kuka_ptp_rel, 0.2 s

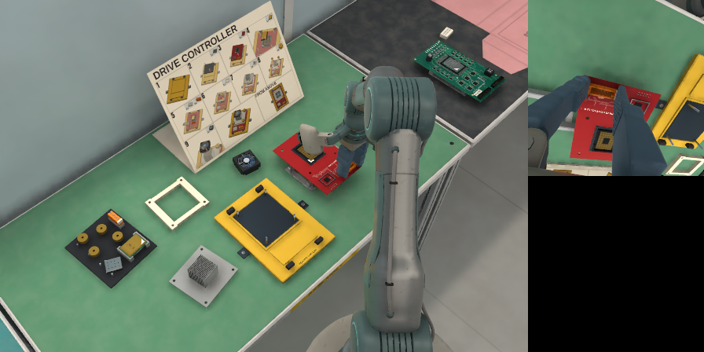R joints 40 41 98 5 45 -48, 469 -346 57, -1 9 -100, -8 99 10, 42. Torso joints 175. Base. Camera -120 407 1273, 46 -38 -80, -63 -78 1

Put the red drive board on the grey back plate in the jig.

PTP_REL {A1 -1.94, A2 -3.79, A3 6.00, A4 0.41, A5 -2.31, A6 1.49}
GRIP(32.0)
